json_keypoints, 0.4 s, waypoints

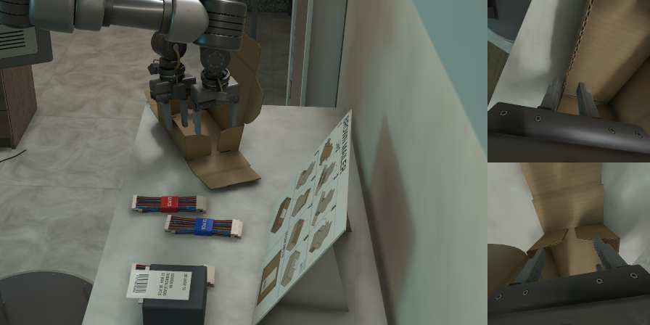R 516 -127 88, 4 7 -100, -100 -2 -4, 84. L 443 -45 66, 1 -21 -98, 100 2 0, 30. Base. Camera -102 -1604 1010, 36 76 -54, 91 -41 3
{"right": {"points": [511.2, -135.1, 207.7, 567.7, -125.9, 90.2, 464.0, -128.0, 86.0]}, "left": {"points": [442.0, -20.8, 183.0, 468.0, -44.8, 65.6, 417.6, -46.0, 65.5]}, "base": [0.0, 0.0, 0.000]}

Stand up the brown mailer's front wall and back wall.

{"right": {"points": [515.1, -136.1, 196.6, 567.9, -126.6, 77.3, 464.0, -128.9, 76.5]}, "left": {"points": [445.6, 17.0, 227.8, 479.9, -10.4, 111.0, 411.6, -5.3, 109.8]}, "base": [0.1, 0.0, 0.000]}
